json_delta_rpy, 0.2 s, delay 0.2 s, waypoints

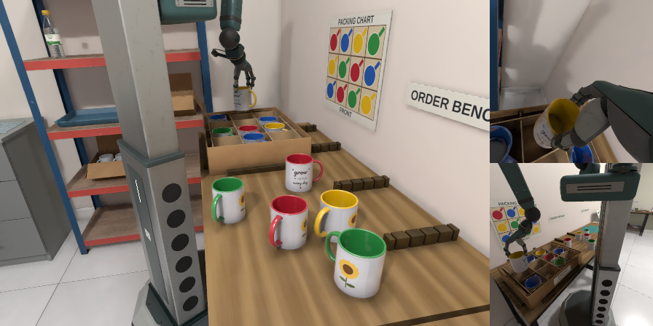R 411 169 220, -3 12 -99, 97 23 0, 72, tips 16 3 125, 21 91 125, 4 90 125. Base. Camera -378 -871 442, 55 73 -41, 79 -61 -5

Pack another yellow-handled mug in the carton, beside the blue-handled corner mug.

{"arm": {"position": {"x": -5.7, "y": 12.1, "z": -4.0}, "rotation": {"roll": 0.5, "pitch": 0.5, "yaw": 1.0}, "grip": 0.61, "thumb": {"thumb_x": 1.9, "thumb_y": 40.9, "thumb_z": -6.0}, "index": {"index_x": -1.2, "index_y": -28.9, "index_z": -2.9}, "middle": {"middle_x": 0.0, "middle_y": -12.7, "middle_z": -1.9}}}
